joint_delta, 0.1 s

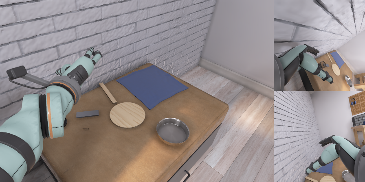R joints -40 17 9 125 27 8 53, 308 -371 472, 86 39 -33, 49 -79 36, 81, tips 13 -10 103, 18 89 104, 3 90 105. L joints -17 28 -30 123 32 -25 87, 312 72 402, 21 -95 -25, -90 -28 33, 81, tips 13 10 103, 18 -89 104, 3 -89 105. Torso joints 241. Camera -125 -513 731, 78 -3 -62, 0 -100 5

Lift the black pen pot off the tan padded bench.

R496500507520523495488500 L493494512522510491483500 T476
